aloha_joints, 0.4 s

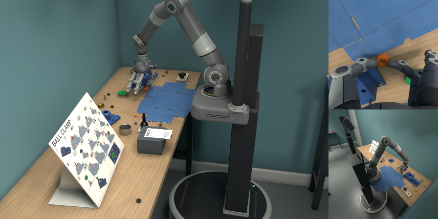R joints -1 26 -30 113 2 57 -116, 492 -186 35, -6 3 -100, 46 89 0, 25, tips 0 -27 158, 30 113 166, 0 21 161, -30 113 166. Torso joints 666. Base. Camera -110 1823 953, 21 -87 -45, -97 -23 -1
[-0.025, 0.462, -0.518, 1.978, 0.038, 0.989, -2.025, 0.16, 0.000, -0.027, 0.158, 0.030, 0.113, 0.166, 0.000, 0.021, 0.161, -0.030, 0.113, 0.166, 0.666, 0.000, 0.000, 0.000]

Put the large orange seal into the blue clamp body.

[0.001, 0.381, -0.528, 1.882, -0.090, 1.174, -2.113, 0.07, 0.000, -0.023, 0.157, 0.030, 0.104, 0.172, 0.000, 0.015, 0.158, -0.030, 0.104, 0.172, 0.666, 0.000, 0.000, 0.000]
